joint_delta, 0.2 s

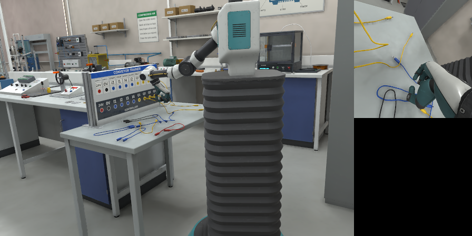R joints 43 25 40 6 -107 150, 440 -516 872, 20 4 -98, -96 -17 -21, 8, tips 17 31 106, 18 64 108, 6 44 74, -10 40 66, -21 39 59. Torso joints 432. Base. Camera 107 1397 1256, 12 -96 -25, -99 -11 -6

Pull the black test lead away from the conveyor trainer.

R473512539519514401499t500499500i500500500m500500500r500500500l501500499 B500500500
